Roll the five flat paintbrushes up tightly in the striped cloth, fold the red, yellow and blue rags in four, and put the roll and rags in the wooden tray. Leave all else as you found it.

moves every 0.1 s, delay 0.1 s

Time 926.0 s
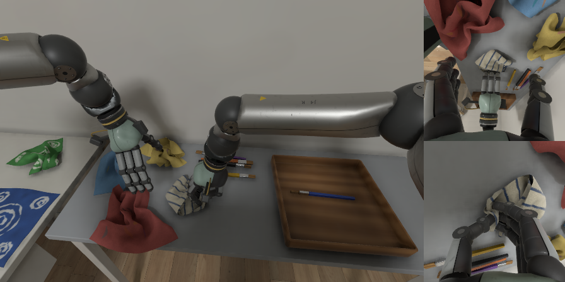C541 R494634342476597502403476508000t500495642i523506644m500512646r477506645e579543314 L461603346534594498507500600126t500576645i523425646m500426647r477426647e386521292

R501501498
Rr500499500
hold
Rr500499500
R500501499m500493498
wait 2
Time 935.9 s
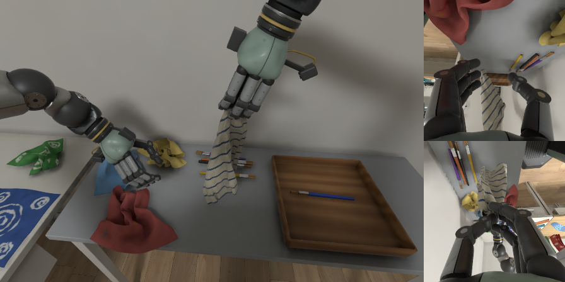C541 R512555340466594503493500400000t500496643i523499644m500512648r477499644e594493282 L463605344564577495508500600049t500535645i523467647m500467647r477467647e374536284

hold
hold
hold
hold
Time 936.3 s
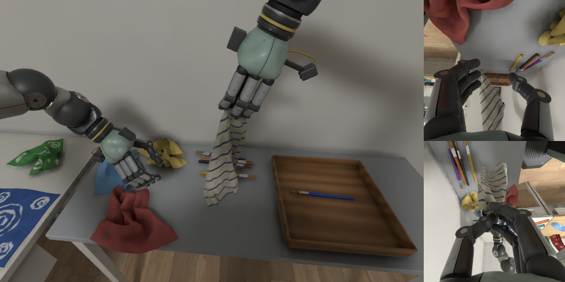C541 R512555340466594503493500400000t500496643i523499644m500512648r477499644e594493282 L463605344564577495508500600049t500535645i523467647m500467647r477467647e374536284

hold
hold
hold
hold
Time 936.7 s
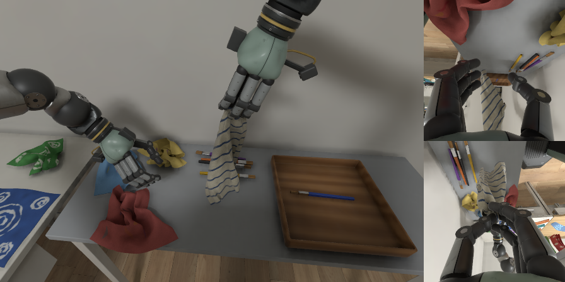C541 R512555340466594503493500400000t500496643i523499644m500512648r477499644e594493282 L463605344564577495508500600049t500535645i523467647m500467647r477467647e374536284

hold
hold
hold
hold
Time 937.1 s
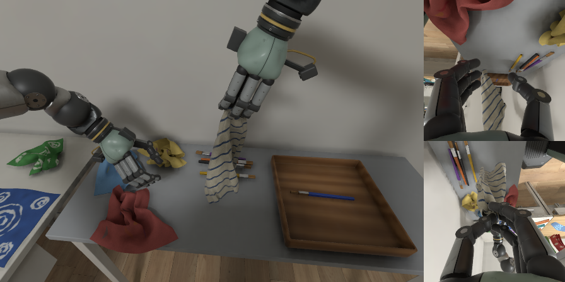C541 R512555340466594503493500400000t500496643i523499644m500512648r477499644e594493282 L463605344564577495508500600049t500535645i523467647m500467647r477467647e374536284

hold
hold
hold
L504500497t500501500i500499500m500498500r500499500
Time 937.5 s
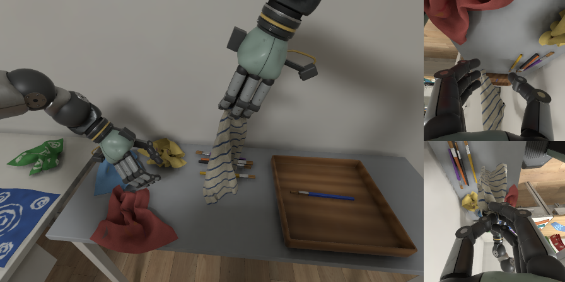C541 R512555340466594503493500400000t500496643i523499644m500512648r477499644e594493282 L463605344564577495508500600049t500535645i523467647m500467647r477467647e374536284

L507502495500500499500t500503500i500497500m500497500r500497500
L513503492m500497500e502499503
L519505490499500498500e504500506
L525506487499500497500e504503507
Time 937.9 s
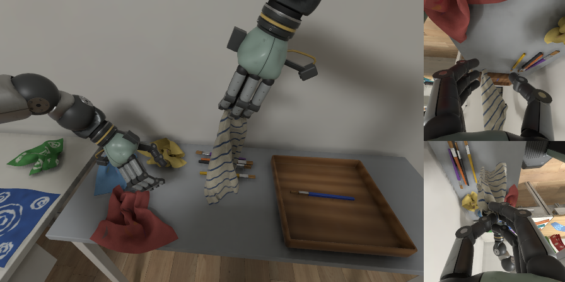C541 R512555340466594503493500400000t500496643i523499644m500512648r477499644e594493282 L467606342565576495508500600054t500537645i523464647m500465647r477465647e374536284

L528507485500500497500
L529507485500500497500
L529508485500500497500
L528508486500500497500
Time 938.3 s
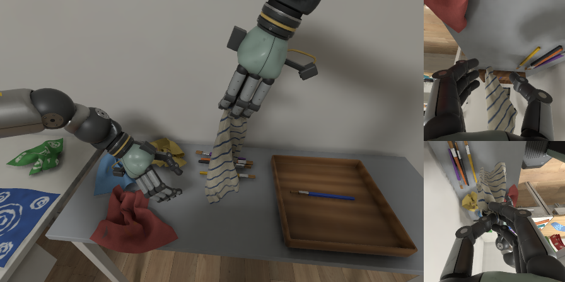C541 R512555340466594503493500400000t500496643i523499644m500512648r477499644e594493282 L479609336568573494508500600055t500537645i523464647m500464647r477465647e376537287

L529507488500499497500
L530507491
L530507493e518497520
L528506495e519497520
